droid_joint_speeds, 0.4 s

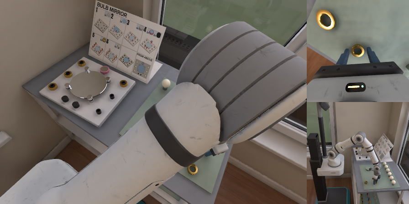R joints 23 46 106 0 28 13, 542 -209 24, 1 0 -100, 60 80 0, 56. Torso joints 480. Base. Camera 205 -106 671, 50 26 -82, 56 -82 8

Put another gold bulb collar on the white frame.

[0.00, 0.02, -0.01, -0.01, -0.01, 0.01, 0.86, 0.000, 0.000, 0.000, 0.000]
